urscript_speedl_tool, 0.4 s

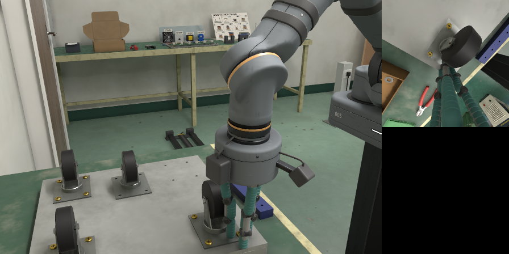R 80 389 486, -1 99 10, -14 -10 99, 20. Base. Camera 1215, -1 36 93, 100 2 0

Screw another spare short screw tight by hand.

speedl(in_tool([-0.018, 0.007, 0.001, 0.01, 0.20, -2.14]), a=5)
rq_move(216)
set_base([0.000, 0.000, 0.000])
